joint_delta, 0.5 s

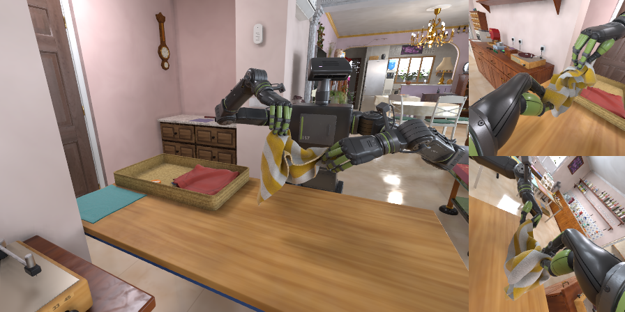R joints 98 33 -63 90 91 -69 -2, 542 -46 1142, 25 15 -96, 49 83 26, 2, tips 14 36 124, 24 52 126, 4 53 125, -13 47 121, -27 49 109. L joints 75 45 -55 85 119 -55 10, 547 96 1073, -24 -74 -63, -84 48 -25, 0, tips 14 -39 126, 21 -50 126, 8 -50 127, -13 -47 122, -27 -49 110. Torso joints 348. Base. Camera 1251 157 1295, -84 -44 -31, -46 89 -1

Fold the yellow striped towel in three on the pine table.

R480527504527503508491498t505534485i495480491m500489495r500500500l500500500 L584476509436517375362500t505464483i498520491m497512494r500499500l500500500 T499 B500500500
